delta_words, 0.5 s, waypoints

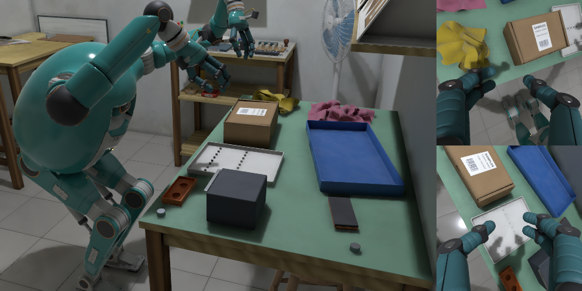R -4 335 1065, 59 79 17, 67 -36 -64, 40, tips 0 -30 145, 12 28 146, -12 28 146. L 92 337 1454, 18 88 -44, -59 -26 -76, 40, tips 0 29 146, 12 -28 146, -12 -28 147. Base. Camera 548, 0 43 90, 100 -1 0

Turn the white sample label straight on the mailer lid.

done
